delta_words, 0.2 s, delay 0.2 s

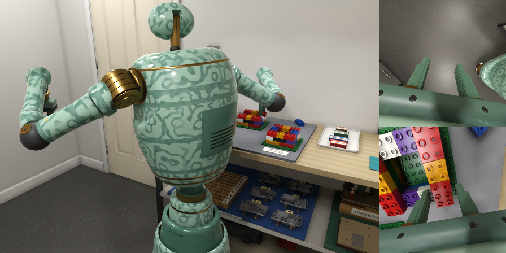R 407 493 1566, 0 100 0, 51 0 86, 45. L -618 404 1136, -18 97 18, 98 17 7, 45. Base. Camera 571, 0 35 94, 100 1 0

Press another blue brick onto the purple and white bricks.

R right 16 up 28 near 3 cw 7 L right 0 B500500500
